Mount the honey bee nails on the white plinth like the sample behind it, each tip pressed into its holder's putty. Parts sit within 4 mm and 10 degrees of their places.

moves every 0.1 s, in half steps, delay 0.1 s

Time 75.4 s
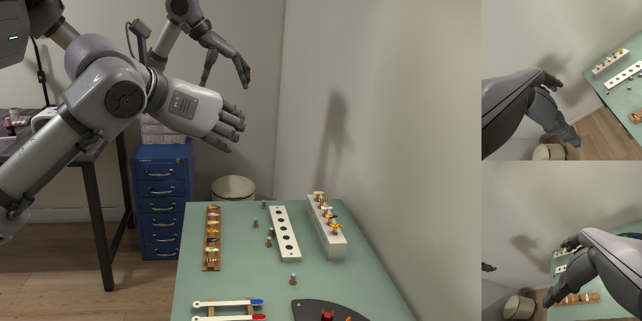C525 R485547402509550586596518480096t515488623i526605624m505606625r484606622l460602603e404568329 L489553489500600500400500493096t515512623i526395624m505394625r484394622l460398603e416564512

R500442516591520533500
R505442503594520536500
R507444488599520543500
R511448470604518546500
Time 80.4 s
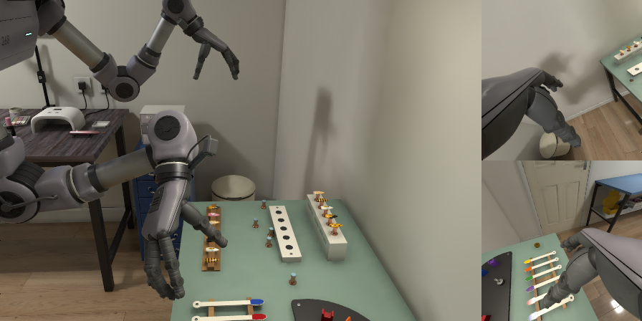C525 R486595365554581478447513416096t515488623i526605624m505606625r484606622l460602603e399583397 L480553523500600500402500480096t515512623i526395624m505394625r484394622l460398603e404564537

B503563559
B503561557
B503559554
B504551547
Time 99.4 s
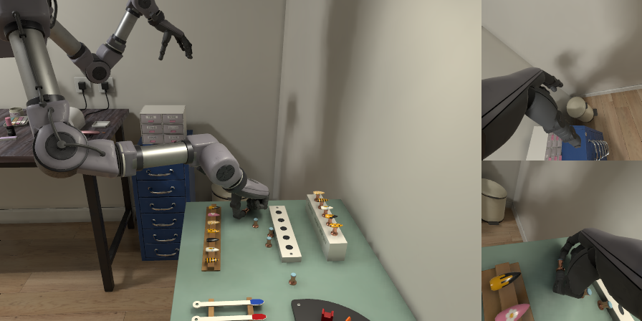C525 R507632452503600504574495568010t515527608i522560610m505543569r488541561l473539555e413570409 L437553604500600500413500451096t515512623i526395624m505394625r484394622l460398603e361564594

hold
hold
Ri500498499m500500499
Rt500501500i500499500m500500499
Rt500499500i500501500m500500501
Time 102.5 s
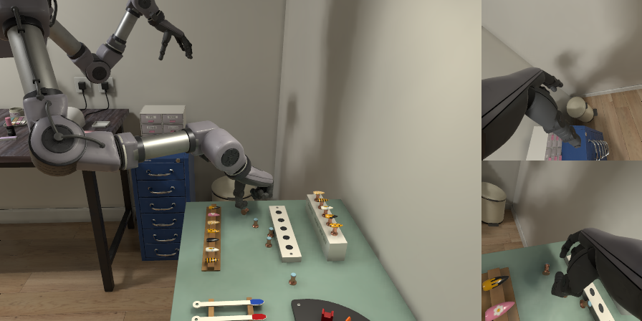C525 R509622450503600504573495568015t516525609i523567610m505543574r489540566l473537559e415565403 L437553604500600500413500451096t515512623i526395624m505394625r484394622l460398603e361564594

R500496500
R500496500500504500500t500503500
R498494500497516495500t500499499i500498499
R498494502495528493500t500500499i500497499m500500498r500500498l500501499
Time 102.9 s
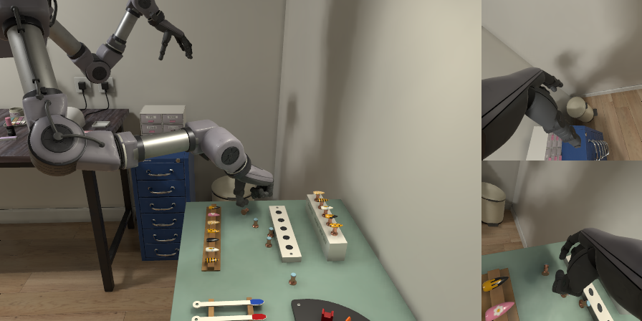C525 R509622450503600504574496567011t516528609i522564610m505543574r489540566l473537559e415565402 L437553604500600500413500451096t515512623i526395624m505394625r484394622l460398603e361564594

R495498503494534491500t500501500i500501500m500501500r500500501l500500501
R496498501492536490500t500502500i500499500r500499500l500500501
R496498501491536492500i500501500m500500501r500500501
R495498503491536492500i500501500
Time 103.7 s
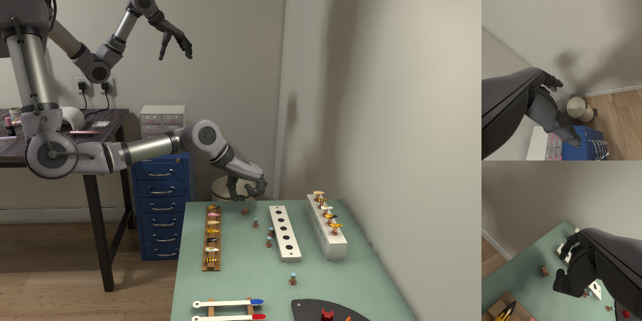C525 R507620450512599488597491523009t516529608i522564609m505543574r489540566l473538560e403577417 L437553604500600500413500451096t515512623i526395624m505394625r484394622l460398603e361564594

R497504504489536496500
R498504502488536498500
R498504502488534498500
R498504502486534497500
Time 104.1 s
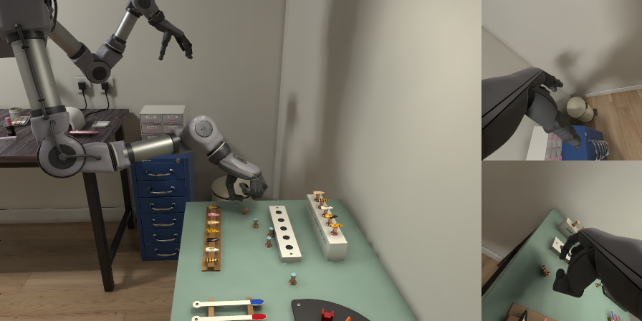C525 R506621450511597479599489500009t516529608i522564609m505543574r489540566l473538560e402581431 L437553604500600500413500451096t515512623i526395624m505394625r484394622l460398603e361564594

R498504502486534499500
R500504502488536500500
R500504500489536502500
R498504500489534502500
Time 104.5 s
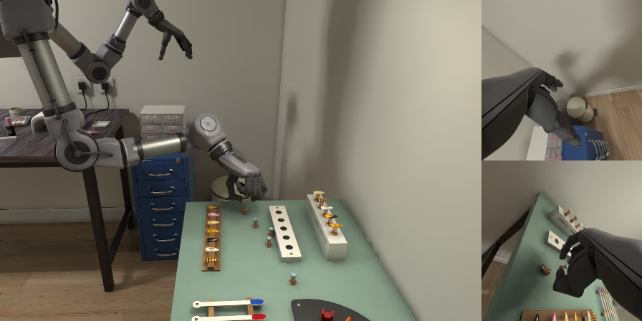C525 R506622449503594467595486471009t516529608i522564609m505543574r489540566l473538560e405583443 L437553604500600500413500451096t515512623i526395624m505394625r484394622l460398603e361564594

R498504502487534502500
R500506502487536503500
R502504502489536504500
R500502500489534504500
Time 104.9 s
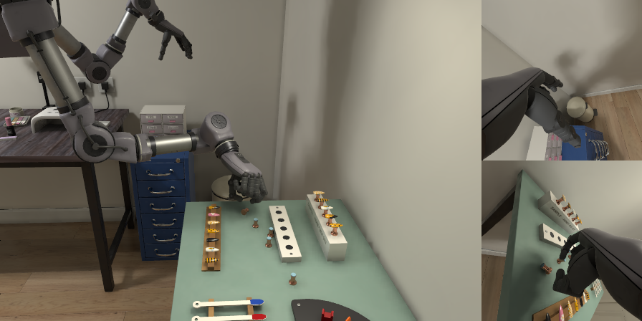C525 R505623449494591460586485451009t516529608i522564609m505543574r489540566l473538560e411581453 L437553604500600500413500451096t515512623i526395624m505394625r484394622l460398603e361564594

R500504500491528504500
R500506500495520505500
R500504500497510504500
R498504500
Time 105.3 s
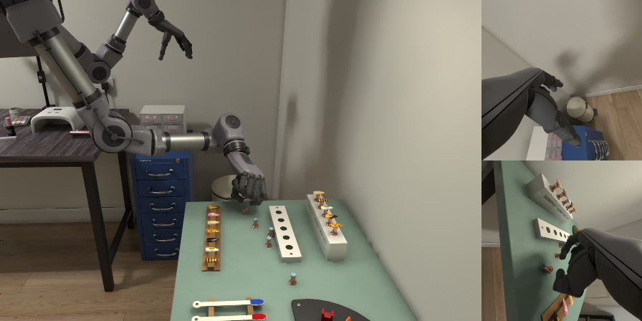C525 R504624449480588457572483432009t516529608i522564609m505543574r489540566l473538560e420577459 L437553604500600500413500451096t515512623i526395624m505394625r484394622l460398603e361564594

R498504500500500500500
hold
hold
R501508504
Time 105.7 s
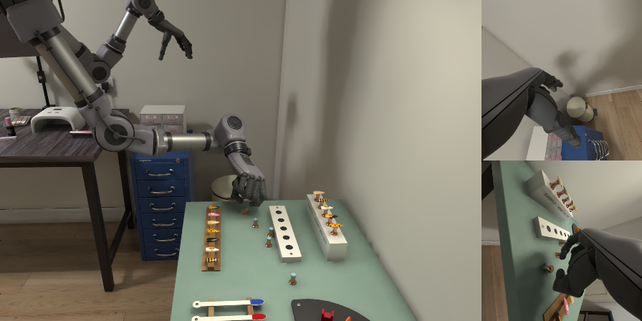C525 R504624449479588457571483431009t516529608i522564609m505543574r489540566l473538560e420577460 L437553604500600500413500451096t515512623i526395624m505394625r484394622l460398603e361564594

R501516506
R501520506500498500500
R501520504
R500520502500498500500
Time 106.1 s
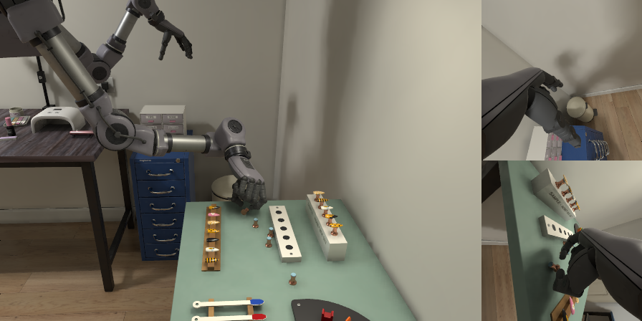C525 R504627450479588456571483432009t516529608i522564609m505543574r489540566l473538560e421577461 L437553605500600500413500451096t515512623i526395624m505394625r484394622l460398603e361564594

R500518500
R500514500
R500510500
hold
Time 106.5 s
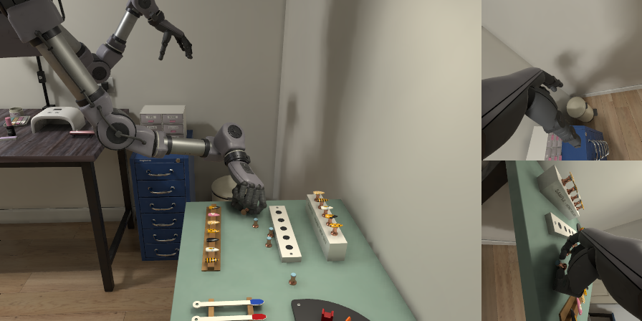C525 R504631450479587456572483433009t515529608i522564609m505543574r489540566l473538560e421577462 L437553604500600500413500451096t515512623i526395624m505394625r484394622l460398603e361564594

Rt500500501
Rt501500501
hold
Rt501501501i500499500
Rt501504500i500495500
hold
Rt501504500i500495500
Ri500495500
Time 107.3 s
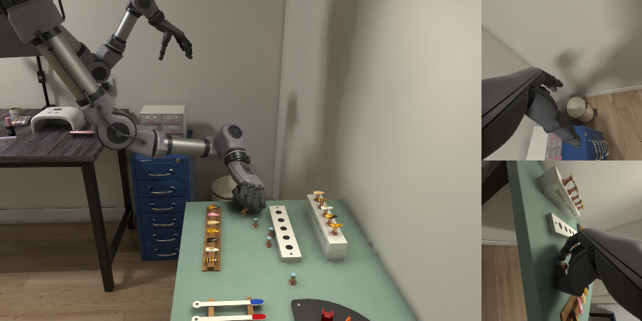C525 R504632451479588456572483432004t515532608i522560609m505543574r489540566l473538560e421577462 L437553604500600500413500451096t515512623i526395624m505394625r484394622l460398603e361564594

Ri500495500
Rt500502500i499495500
Rt500500501i500500501
Rt501501499i500499499r500500499l500500499
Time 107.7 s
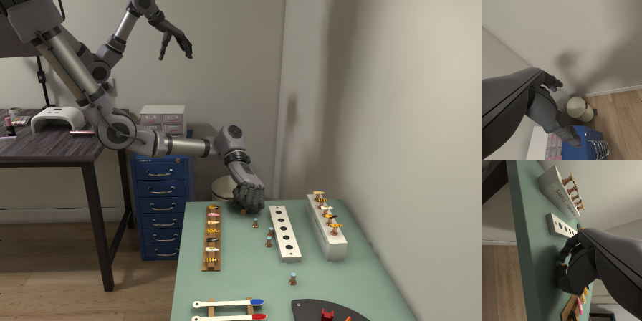C525 R504632451480588456572483432000t515534608i522555609m505543574r489540566l473538560e421577462 L437553604500600500413500451096t515512623i526395624m505394625r484394622l460398603e361564594

R498504500500498500500t501502498i500498498m500500497r500500497l500500497
R498502500t501504498i500496498
R498498500500500500500t501503500m500500497r500500497l500500497
R500496500i500497499m500500497r500500497
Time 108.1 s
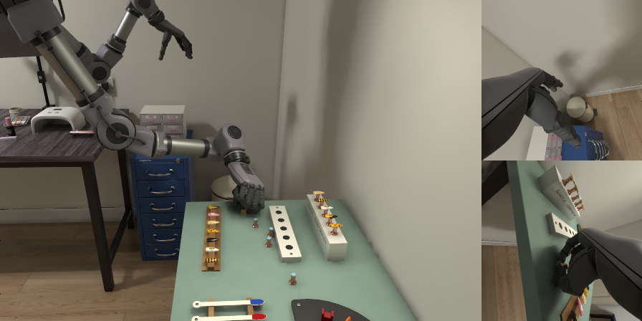C525 R504632450480588456572483433000t515535607i522554609m505544572r489540564l473538557e421577461 L437553604500600500413500451096t515512623i526395624m505394625r484394622l460398603e361564594

R500492500m500500497l500501498
R500490500t500502499i500498499r500501498
R500492498
R500494498502500498500r500501500
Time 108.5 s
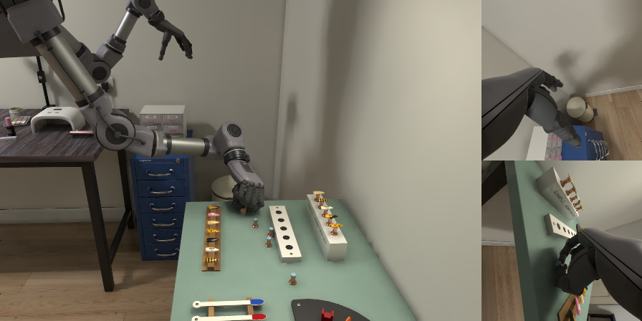C525 R504630451480588456572483433000t515535608i521554609m505544568r489540561l473538555e420577461 L437553604500600500413500451096t515512623i526395624m505394625r484394622l460398603e361564594

R500492498514502493500
R498492498523502486500
R498494498528502483500
R498494500530502482500
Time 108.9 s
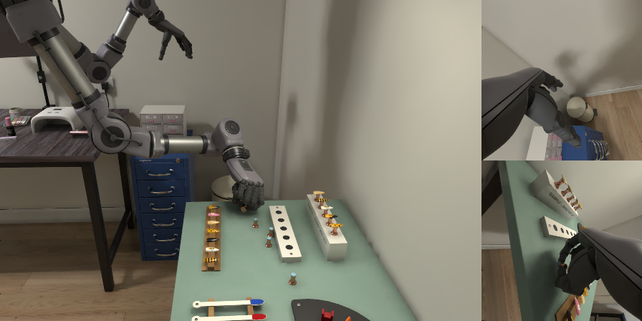C525 R505629450485592465571485431000t515535608i521554609m505544568r488541560l473539555e417579458 L437553604500600500413500451096t515512623i526395624m505394625r484394622l460398603e361564594

R500494498530502482500
R498494498530502482500
R498494498530502482500
R500492500530502482500
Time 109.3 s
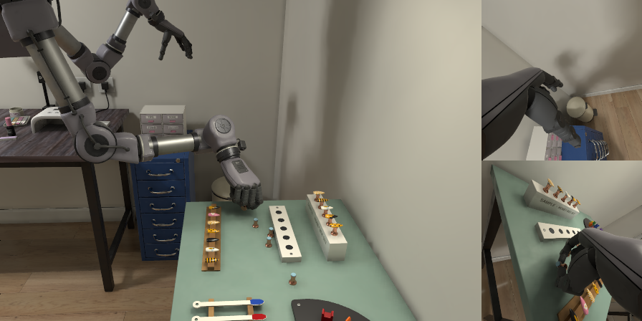C525 R505628451498599487568492427000t515535608i521554609m505544568r488541560l473539555e411581449 L437553604500600500413500451096t515512623i526395624m505394625r484394622l460398603e361564594

R500494500530502482500
R500494500531502480500
R500494498528502481500
R500496500528502481500
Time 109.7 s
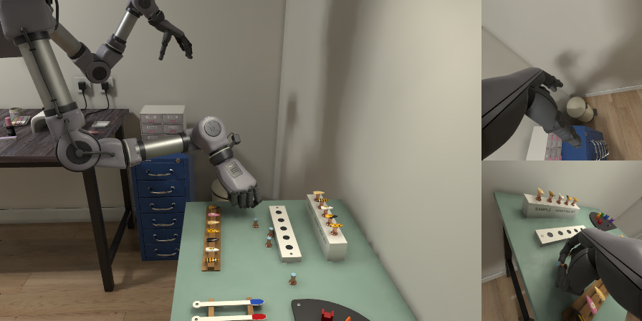C525 R505627452510599508566499425000t515535608i521554609m505543568r488541560l473539555e405582439 L437553604500600500413500451096t515512623i526395624m505394625r484394622l460398603e361564594

R502500502528502481500
R501504504531502480500
R502506502531502480500
R502508500528502481500
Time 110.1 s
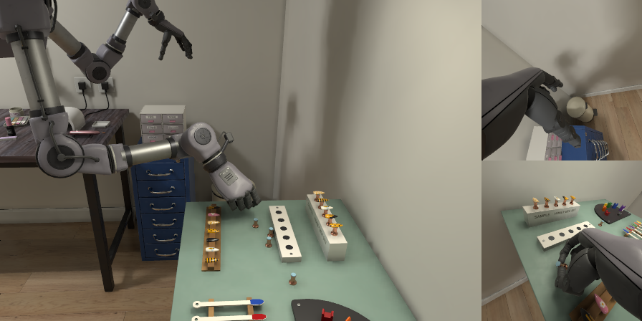C525 R506626453527591531565507425000t515535608i521554609m505544568r488541560l473539555e399581429 L437553604500600500413500451096t515512623i526395624m505394625r484394622l460398603e361564594

R502510500524502484500
R500510500517502489500
R500506500509500494500
R498506500
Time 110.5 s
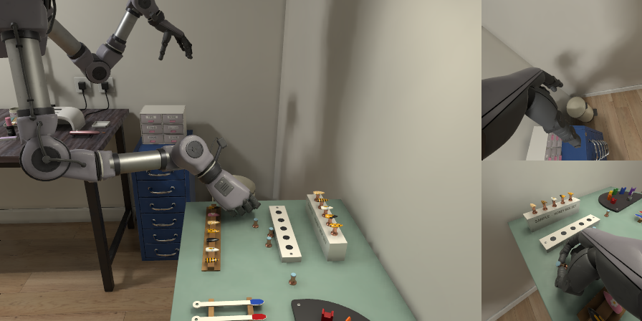C525 R507627454537581546565512425000t515535608i521554609m505544568r488541560l473539555e395580424 L437553604500600500413500451096t515512623i526395624m505394625r484394622l460398603e361564594

hold
R500502500
hold
hold
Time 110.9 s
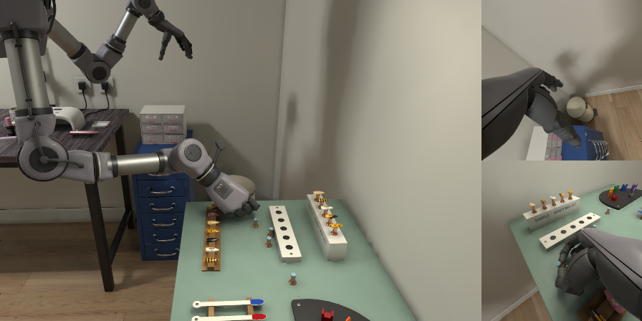C525 R507628454538580547566513426000t515535608i521554609m505544568r488541560l473539555e395580423 L437553604500600500413500451096t515512623i526395624m505394625r484394622l460398603e361564594

R500506500
R500512500
R500512500
R500508500
R498504498
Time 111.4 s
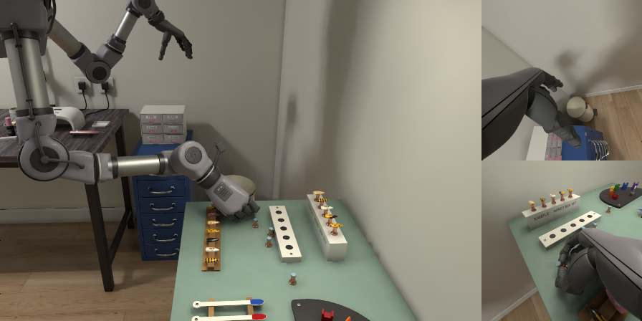C525 R507630454538580547566513426000t515535608i521554609m505543568r488541560l473539555e395580424 L437553604500600500413500451096t515512623i526395624m505394625r484394622l460398603e361564594

R497502495
R497504495
R497504495
hold
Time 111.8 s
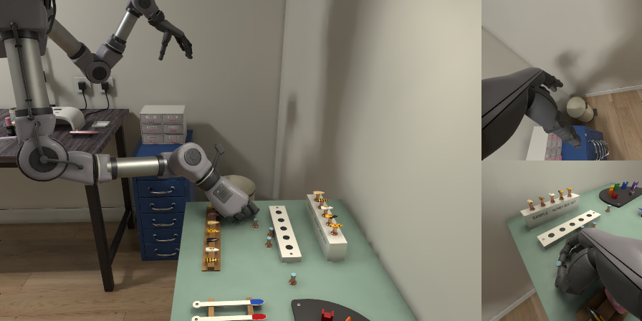C525 R506631453538580547566513426000t515535608i521554609m505544568r488541560l473539555e394580423 L437553604500600500413500451096t515512623i526395624m505394625r484394622l460398603e361564594

hold
hold
Rt500501500i500499500
Rt500500501i500499500
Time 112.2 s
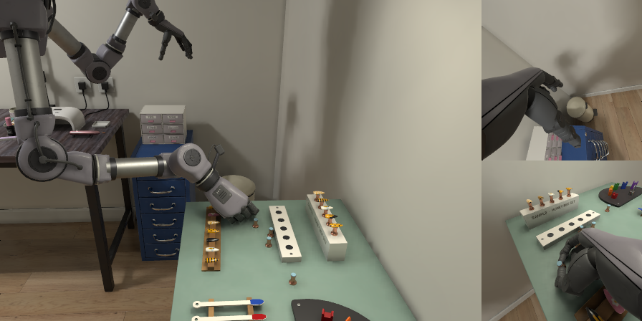C525 R506631453538580547566513426000t515535608i521554609m505543568r488541560l473539555e394580423 L437553604500600500413500451096t515512623i526395624m505394625r484394622l460398603e361564594

Rt500499500i500501500
Rt500499500
Rt500498500i500502500
Rt500498500
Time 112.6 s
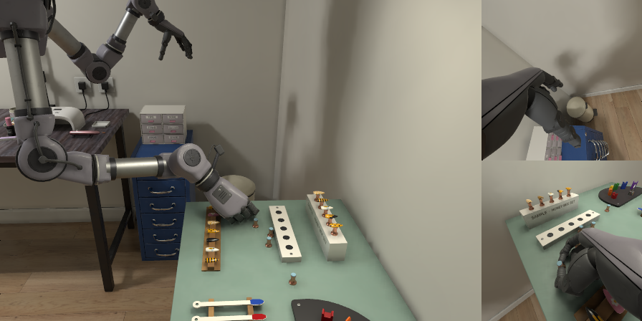C525 R506631453538580547566513426000t515534608i522555609m505543568r488541560l473539555e394580423 L437553604500600500413500451096t515512623i526395624m505394625r484394622l460398603e361564594

Rt500495500i500505500
Rt500492501i501510500m500500503r500499503l500499502
Rt500494500m500500505r500499504l500499504
Rt500498500r500499504
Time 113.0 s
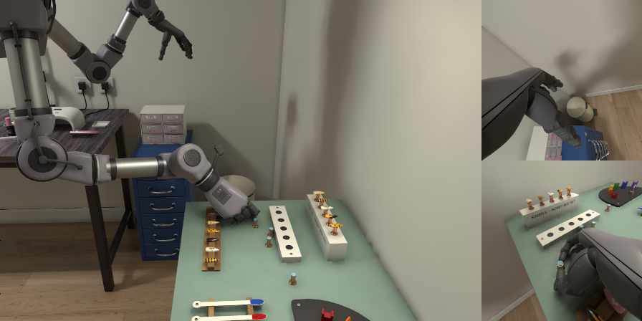C525 R506631453538580547566513426006t515530608i522559609m505543568r488541561l473538555e394580423 L437553604500600500413500451096t515512623i526395624m505394625r484394622l460398603e361564594

Rm500500503
Rl500500501
R500494500r500500501l500500501
R498486500
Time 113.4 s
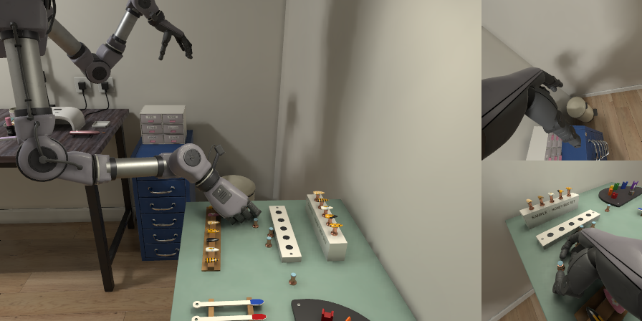C525 R506631453538580547566513426013t515526608i523566610m505543574r489540565l473538559e394580423 L437553604500600500413500451096t515512623i526395624m505394625r484394622l460398603e361564594

R493478494
R486472489
R480470486
R477474483
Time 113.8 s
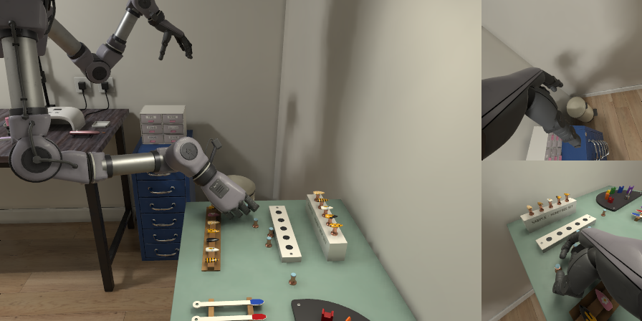C525 R504626452538580547566513426013t515526608i523566610m505543574r489540566l473538559e393579419 L437553604500600500413500451096t515512623i526395624m505394625r484394622l460398603e361564594

R479480483
R484488489
R491494494
R495498497
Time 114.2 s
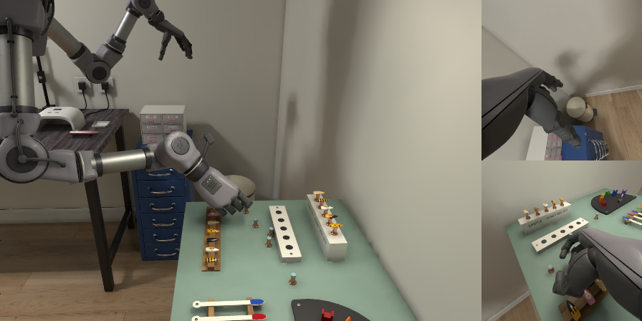C525 R500622448538580547566513426013t515526608i523566610m505543574r489540566l473538559e390576413 L437553604500600500413500451096t515512623i526395624m505394625r484394622l460398603e361564594

hold
hold
R500500500
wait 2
R500494500
R500490502500504500500
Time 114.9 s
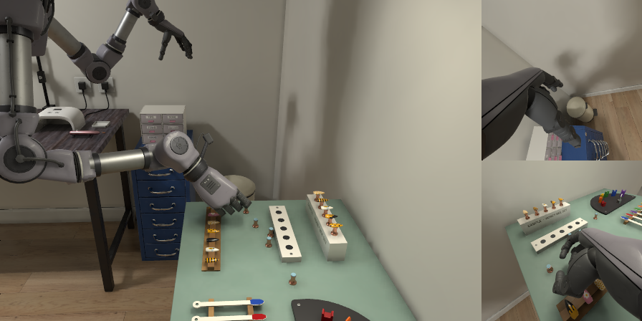C525 R499622448538580547566513426013t515526608i523566610m505543574r489540566l473538559e389576412 L437553604500600500413500451096t515512623i526395624m505394625r484394622l460398603e361564594

R500488502498514502500
R499488504495526505500
R499488504493532507500
R499488504493534507500
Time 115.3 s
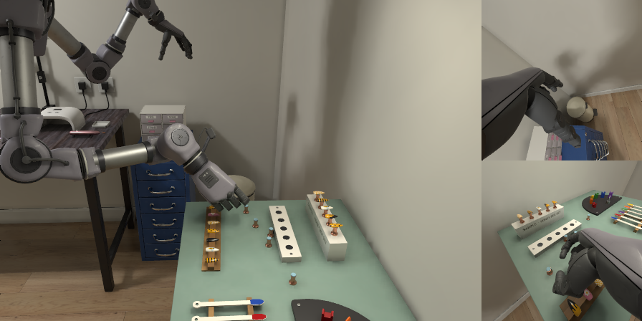C525 R499619448542582540555512417013t515526608i523566610m505543574r489540566l473538559e389578416 L437553604500600500413500451096t515512623i526395624m505394625r484394622l460398603e361564594

R499490506493534507500
R498490508494534507500
R498490508494532507500
R496490507494532509500
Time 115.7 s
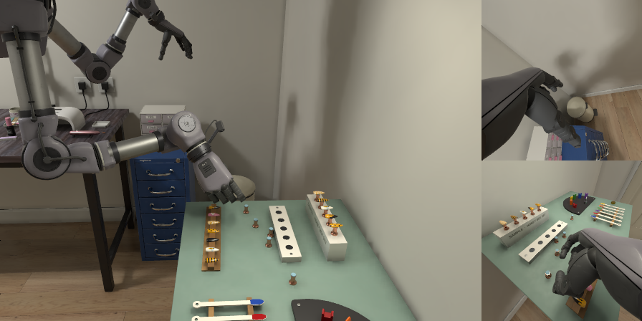C525 R499617449546585525531510406013t515526608i523566610m505543574r489540566l473538559e392582430 L437553605500600500413500451096t515512623i526395624m505394625r484394622l460398603e361564594

R498492510496534509500
R498494512496534509500
R498496512496526507500
R498496512497518505500
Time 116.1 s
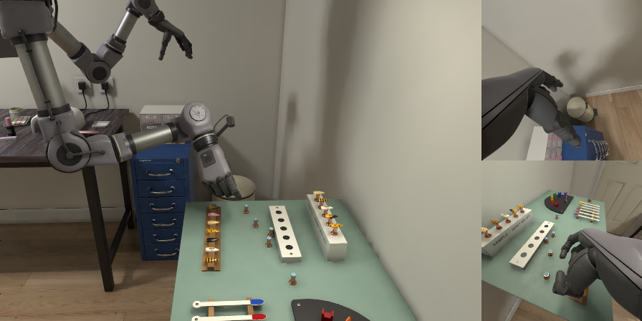C525 R498615451544589511507509401013t515526608i523566610m505543574r489540566l473538559e399584442 L437553604500600500413500451096t515512623i526395624m505394625r484394622l460398603e361564594

R498500508
R499502504500502502500
hold
hold
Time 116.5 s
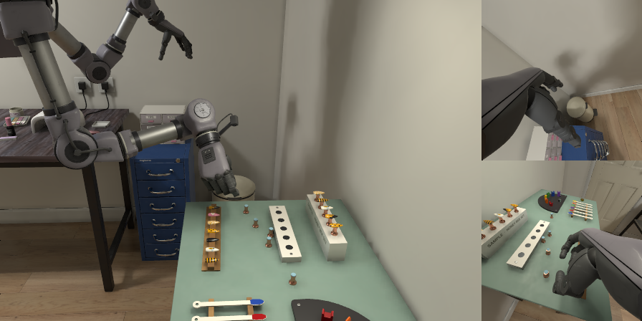C525 R498615452543590507500508400013t515526608i523566610m505543574r489540566l473538559e401583447 L437553604500600500413500451096t515512623i526395624m505394625r484394622l460398603e361564594

R500500502
hold
R500500500
Rt500498504i500504506
Rt500488512i501516514
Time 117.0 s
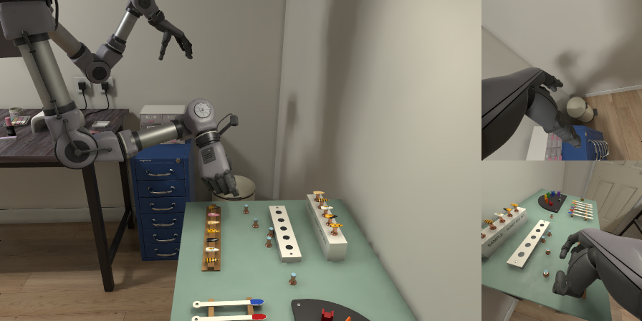C525 R498615452543590507501508400014t515526608i523566610m505543574r489540566l473538559e401583447 L437553604500600500413500451096t515512623i526395624m505394625r484394622l460398603e361564594

Rt500474516i502529515
Rt500467510i502528508
Ri502520500
Rt501488498
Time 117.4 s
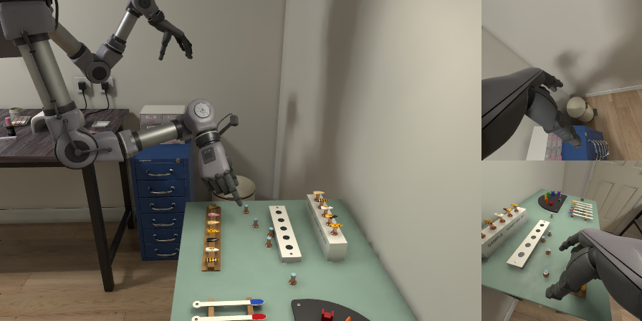C525 R498615452543590507501508400061t515495625i525599626m505543574r489540566l473538559e401583447 L437553604500600500413500451096t515512623i526395624m505394625r484394622l460398603e361564594

Rt500495499
hold
Rt500505501i500498500
R500502500500502498500t500510502i499495501
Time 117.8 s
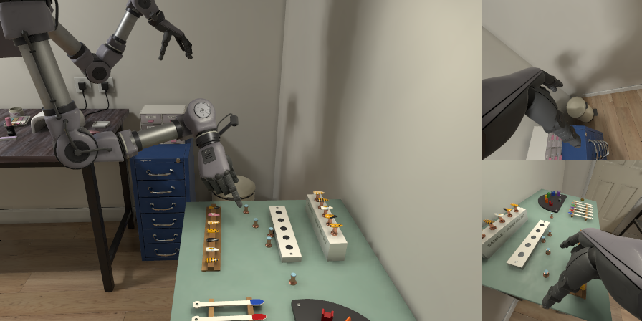C525 R498615452543590507501508400071t515488623i526604625m505543574r489540566l473538559e401583447 L437553604500600500413500451096t515512623i526395624m505394625r484394622l460398603e361564594

R500502498t500512501i499493500
R500504498500502498500t500511500i499493499
R500504498500502498500t500507500i499494499
R500504500501504496500i499493499
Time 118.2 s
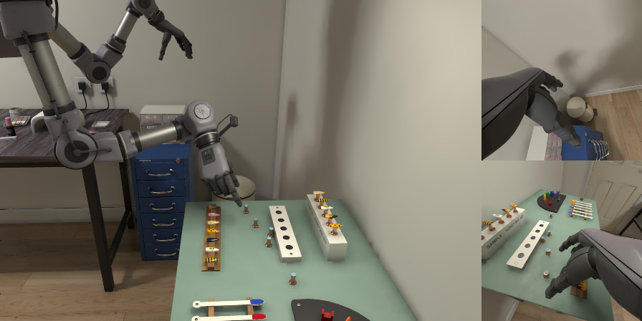C525 R498616452544589507499508400050t515503627i525593626m505543574r489540566l473538559e401583447 L437553604500600500413500451096t515512623i526395624m505394625r484394622l460398603e361564594

R500504500t500502499i499492500
R498504500502502498500t500505500i499490500
R498504500503502496500t500509500i499490500
R500504500501504496500t500509500i499490500
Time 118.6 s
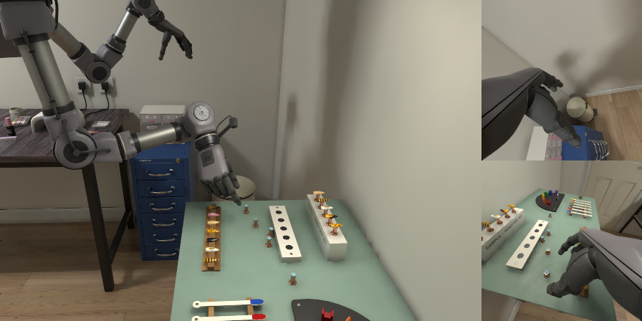C525 R498616452546588507497509400043t515506625i524584626m505543574r489540566l473538559e400584447 L437553604500600500413500451096t515512623i526395624m505394625r484394622l460398603e361564594

R500504500t500508500i499490500
R502502500500502498500t500508500i499489500
R500504500501502496500t500508500i500495500
R500504500501504496500t500508500i500495500
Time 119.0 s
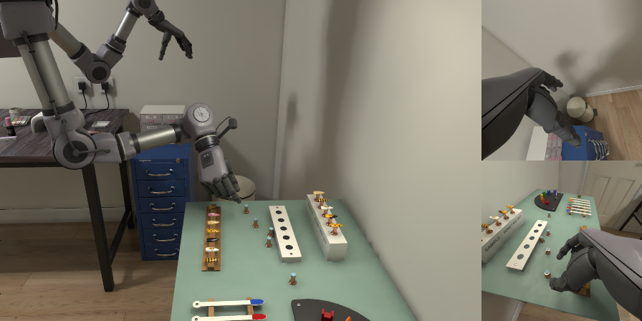C525 R498617452549587506495510401023t515518625i522569626m505543574r489540566l473538559e400584447 L437553604500600500413500451096t515512623i526395624m505394625r484394622l460398603e361564594

R500504500501504496500t500509500i500496500
R500504500t500503499i500494499
R500506500500502498500t500501500i500499500
R500504500501504496500t500501500i500501500
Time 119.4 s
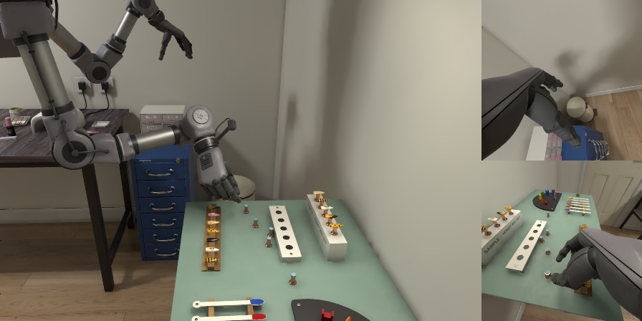C525 R498618451551586506493510401013t515526625i522564625m505543574r489540566l473538559e399584448 L437553604500600500413500451096t515512623i526395624m505394625r484394622l460398603e361564594

R502502500t500506499i500497499m500500499r500500499l500500499
R500504500500502498500t500502500i500501500m500500501r500500501l500500501
R502504500501502496500t500501500i500501500m500500501r500500501l500500501
R500504500503502496500
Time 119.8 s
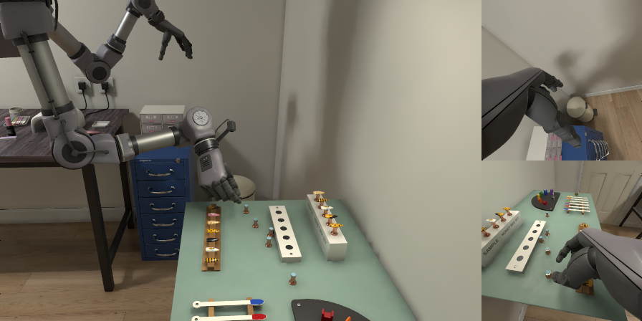C525 R498619451553585505492511401009t515529624i522563625m505543574r489540566l473538559e399584448 L437553604500600500413500451096t515512623i526395624m505394625r484394622l460398603e361564594

R500504500502504498500
R502502500500502498500
R502502500
R500504500
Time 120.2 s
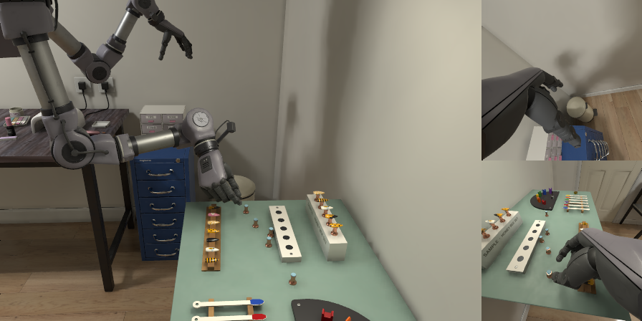C525 R499620452555584505490512401011t515528624i522565625m505543574r489540567l473538560e399584448 L437553604500600500413500451096t515512623i526395624m505394625r484394622l460398603e361564594

R500504500
hold
hold
R508512502500502500500
R517524506
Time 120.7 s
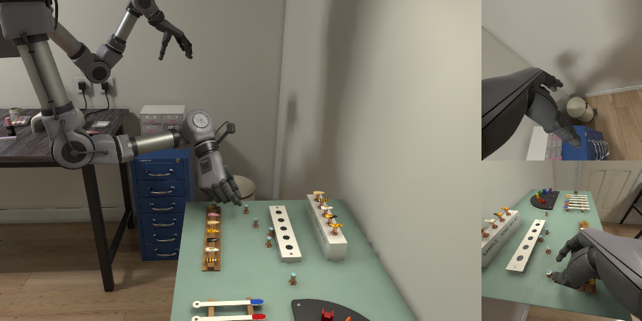C525 R499620452555584505490512401011t515528624i522565625m505543574r489540567l473538560e399584448 L437553604500600500413500451096t515512623i526395624m505394625r484394622l460398603e361564594

R519528508
R517526506
R512520502
R508512502
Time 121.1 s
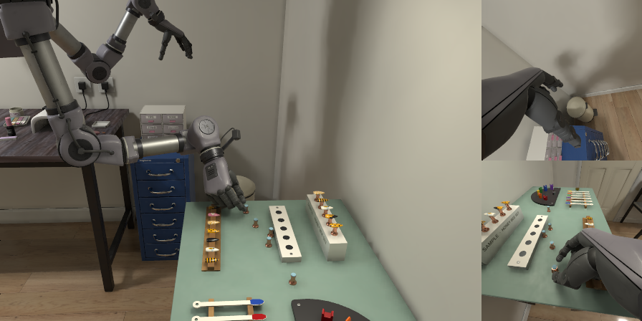C525 R503626453555584504489512401011t515528624i522565625m505543575r489540567l473538560e402583450 L437553604500600500413500451096t515512623i526395624m505394625r484394622l460398603e361564594

hold
hold
hold
Rt500504500i500498500
Rt500505500i500496500
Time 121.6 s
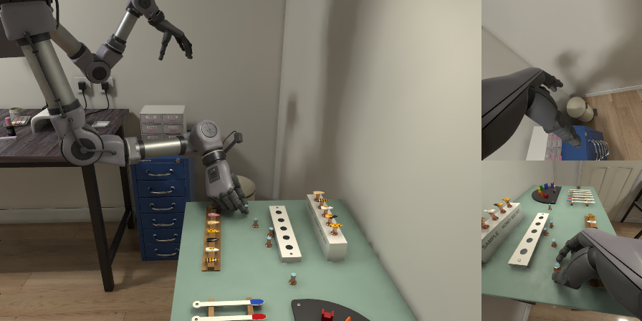C525 R504627453555584504489512401011t515528624i522565625m505543575r489540567l473538560e403583451 L437553604500600500413500451096t515512623i526395624m505394625r484394622l460398603e361564594

Rt500505500
Rt500505500i500496500
Rt500504500i500496500
Rt500505500i500496500
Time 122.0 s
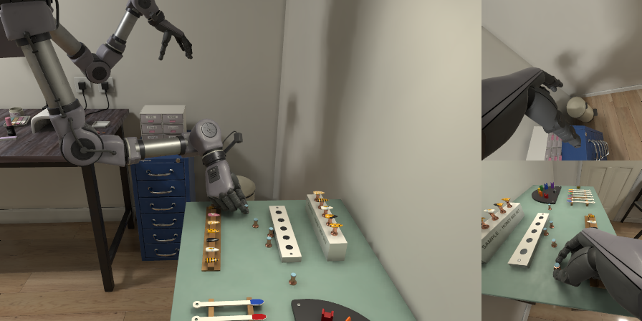C525 R504627453555584504489512401004t515533624i522561625m505543575r489540567l473538560e403583451 L437553604500600500413500451096t515512623i526395624m505394625r484394622l460398603e361564594

Rt500505500i500496500
Rt500501500i500499500
Rt501504498i500496498m500500498r500500498l500500498
Rm500500497r500500497
